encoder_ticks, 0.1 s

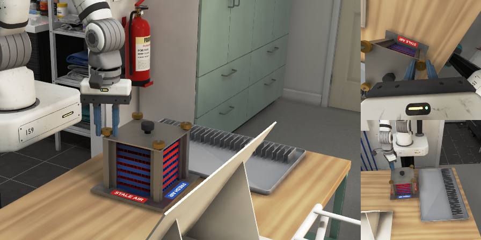R joints 11 17 127 0 36 51, 453 -79 160, 0 0 -100, -88 -47 0, 27. Torso joints 599. Base. Camera 1181 -1059 643, -45 82 -35, 87 49 3
2176,2240,3497,2048,2452,2628,27,599,0,0,2048

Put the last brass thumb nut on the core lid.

2176,2239,3500,2050,2452,2962,21,599,0,0,2048
